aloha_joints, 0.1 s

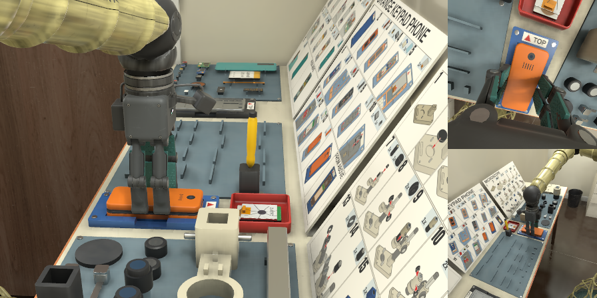R joints 94 47 69 125 -98 -74 79, 579 -136 33, 0 0 -100, -1 -100 0, 55. Torso joints 662. Base. Camera 726 -852 404, -6 92 -39, 100 7 0
[1.647, 0.819, 1.211, 2.177, -1.706, -1.296, 1.372, 0.49, 0.662, 0.000, 0.000, 0.000]

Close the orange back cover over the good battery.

[1.643, 0.816, 1.208, 2.174, -1.711, -1.291, 1.374, 0.40, 0.662, 0.000, 0.000, 0.000]
